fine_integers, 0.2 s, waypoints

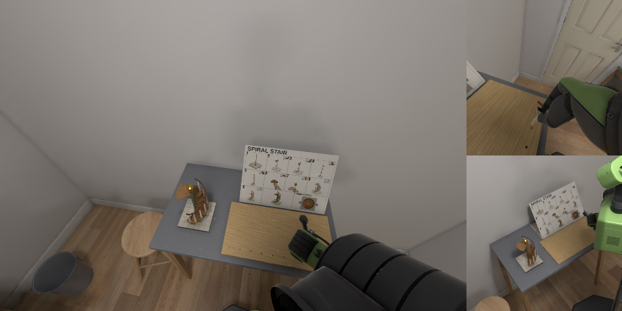R 169 -406 124, 22 -12 -97, -71 -70 -7, 0, tips 15 40 124, 17 55 125, 7 44 68, -10 41 60. Base. Head -29 46. Camera 121 -39 865, 61 -33 -72, -48 -88 0
16873,-40639,12429,28465,-11975,3973,0,1519,3980,12412,1655,5527,12474,652,4408,6792,-1036,4128,6008,0,0,0,-4986,8007

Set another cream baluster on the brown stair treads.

16875,-40647,12444,28471,-11977,3971,0,1585,4307,12314,1705,5191,12358,646,4399,6840,-1034,4131,6000,2,0,238,-4982,8008
